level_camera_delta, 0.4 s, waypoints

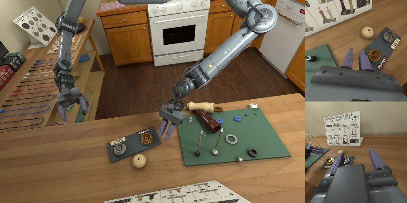R -383 499 451, 45 18 -87, -89 0 -46, 78. L -17 608 387, -41 71 -58, -82 0 58, 22. Base. Camera 686, -8 71 70, 99 11 0

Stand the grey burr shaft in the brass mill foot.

R500500500500500500500 L645495477499470500500 B500500500
